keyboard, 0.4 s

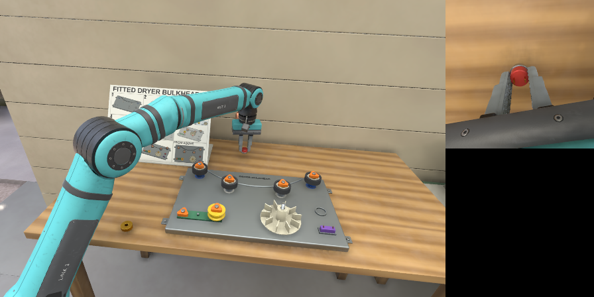R 110 541 942, 0 100 0, -100 0 -7, 23. Camera 595, 2 50 86, 100 -4 0

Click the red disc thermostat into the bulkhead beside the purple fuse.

> d44 r26 s66 e1 x23
